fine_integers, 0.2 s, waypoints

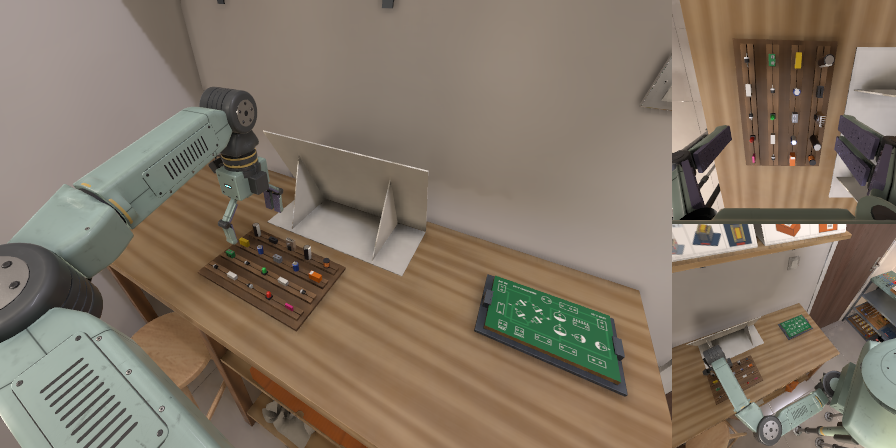R 745 184 138, 1 0 -100, 87 -49 1, 120. Base. Camera 242 1 540, 78 1 -62, 1 -100 0
74506,18410,13764,27095,15769,32,12000,0,0,0

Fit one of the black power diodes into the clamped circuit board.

74446,19259,14515,27128,15710,33,7998,-5,-17,0
